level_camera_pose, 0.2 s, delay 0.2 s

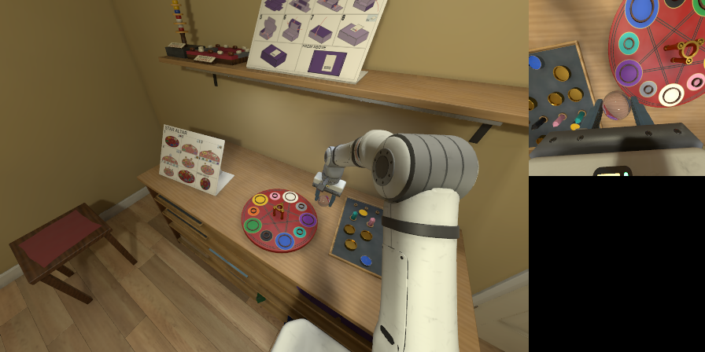R 250 593 530, 1 100 1, -83 0 55, 49. Base. Camera 743, 0 65 76, 100 0 0
R562648382501600501417500555049 B500500500

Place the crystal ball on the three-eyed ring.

R536650386500600501416500555043
